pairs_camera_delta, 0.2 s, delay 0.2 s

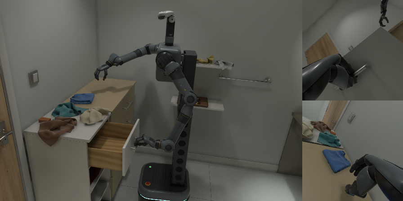R -442 -192 2089, -20 94 29, -84 -2 -54, 37, tips 17 20 124, 26 73 125, 6 73 125, -15 73 121. L -97 296 1629, -84 43 34, 52 82 24, 0, tips 17 -41 123, 24 -51 125, 6 -48 123, -13 -53 120. Base. Camera 1735, 5 -92 -38

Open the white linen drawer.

R: position x=+1 y=-1 z=+0 grip=-1 thumb thumb_x=+0 thumb_y=+0 thumb_z=+0 index index_x=+0 index_y=+0 index_z=+0 middle middle_x=+0 middle_y=+1 middle_z=+0 ring ring_x=+0 ring_y=+0 ring_z=+0 | L: position x=+14 y=+1 z=-3 rotation rx=-0.3 ry=-0.1 rz=-0.1 grip=+1 thumb thumb_x=+5 thumb_y=-26 thumb_z=-12 index index_x=-2 index_y=+22 index_z=-11 middle middle_x=+0 middle_y=+8 middle_z=-5 ring ring_x=+0 ring_y=+3 ring_z=-2 | base forward=+0 left=+0 turn_left=+0.0
